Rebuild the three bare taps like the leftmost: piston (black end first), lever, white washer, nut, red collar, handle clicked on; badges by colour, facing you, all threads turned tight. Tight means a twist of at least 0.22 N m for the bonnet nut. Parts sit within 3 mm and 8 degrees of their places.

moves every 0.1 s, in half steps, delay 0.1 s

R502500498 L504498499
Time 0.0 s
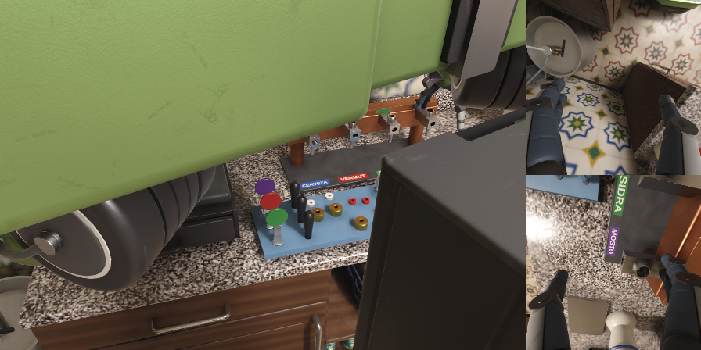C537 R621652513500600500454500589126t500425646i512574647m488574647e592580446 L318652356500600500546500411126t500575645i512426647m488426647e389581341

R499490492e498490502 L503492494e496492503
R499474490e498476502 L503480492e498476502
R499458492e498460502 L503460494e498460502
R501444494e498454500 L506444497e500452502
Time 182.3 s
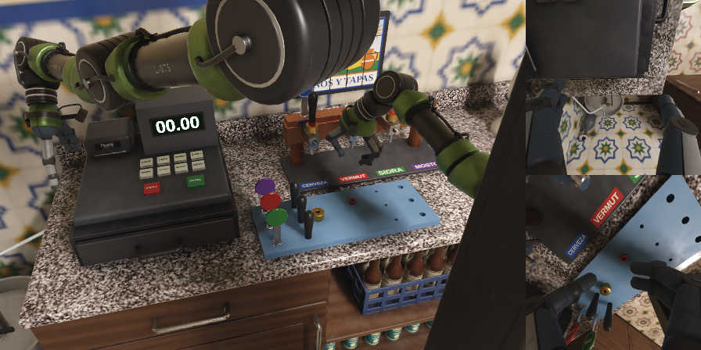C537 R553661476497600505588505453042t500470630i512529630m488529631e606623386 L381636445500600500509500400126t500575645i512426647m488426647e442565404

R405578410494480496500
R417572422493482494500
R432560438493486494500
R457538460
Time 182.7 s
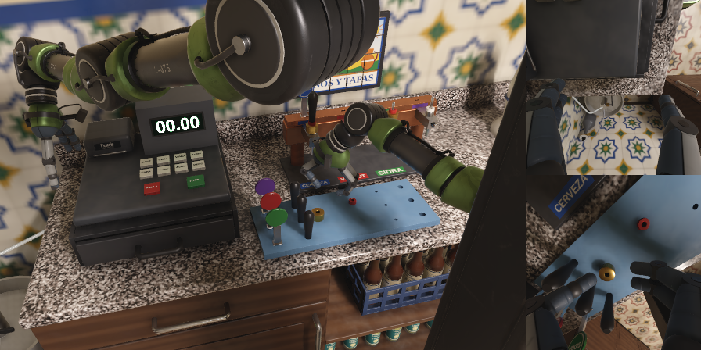C537 R535676459500600501594500466042t500470630i512529630m488529631e604624383 L381636445500600500509500400126t500575645i512426647m488426647e443565404

R478520479
hold
hold
hold
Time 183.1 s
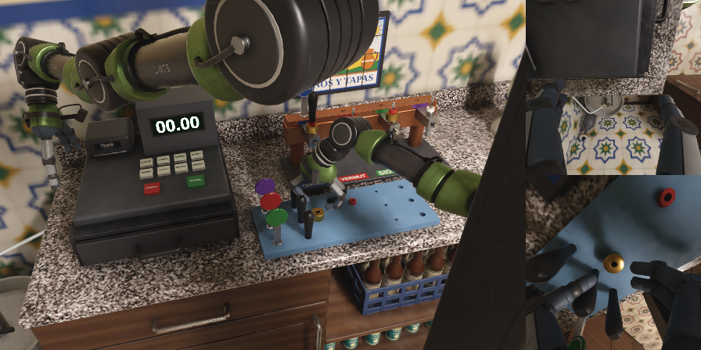C537 R529681454502600499595498469042t500470630i512529630m488529631e602623383 L381636445500600500509500400126t500575645i512426647m488426647e443565404

R504512498
R503526501
R503538501
R503542501
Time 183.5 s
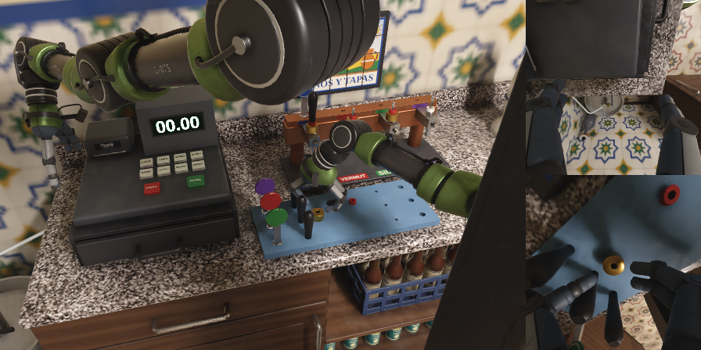C537 R529683454502600499595498469042t500470630i512529630m488529631e602623383 L381636445500600500509500400126t500575645i512426647m488426647e443565404

R504542498
R504536498t500505499i500496500m500495499
R503524497i500495500
R501512497t500505500m500495500
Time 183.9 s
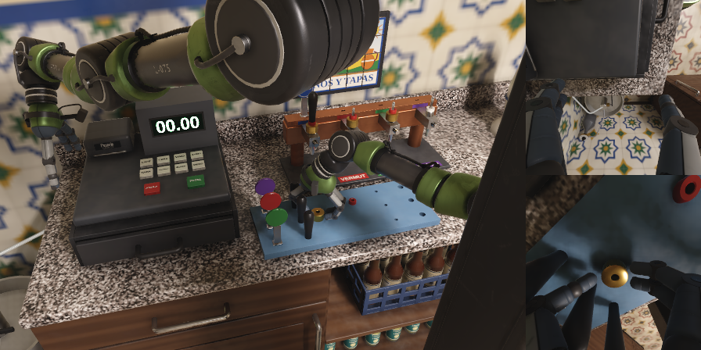C537 R529690454502600499595498469038t500472630i512527630m488527631e601623384 L381636445500600500509500400126t500575645i512426647m488426647e443565404

Rt500505500i500495500m500495500
Rt500505500i500495500m500495500
Rt500505500i500495500m500495500
Rt500499500i500501500m500495500
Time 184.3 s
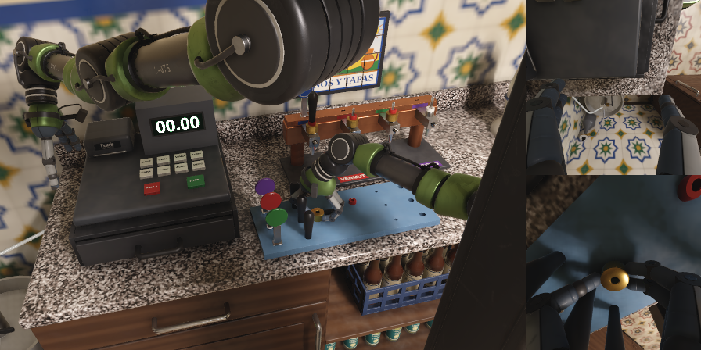C537 R529691454502600499595498469028t500477630i512522631m488522631e601623384 L381636445500600500509500400126t500575645i512426647m488426647e443565404

Rt500502499i500499499m500499499
R504500498t500505497i500497498m500498498
Rt500507497m500498498
Rt500505498
